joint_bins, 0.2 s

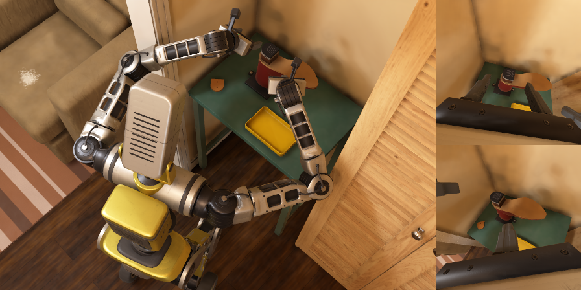R joints 78 50 -39 107 -109 90 26, 529 -224 1083, 69 26 -68, 35 -94 -1, 0. L joints 105 2 -68 68 -123 83 48, 595 -65 1134, 74 -21 -64, -27 -96 0, 73. Torso joints 301. Base. Camera -377 -416 2399, 41 19 -89, 42 -91 -1

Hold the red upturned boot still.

127 116 115 102 106 122 130 0 115 122 119 116 117 107 126 169 128 128 128 128
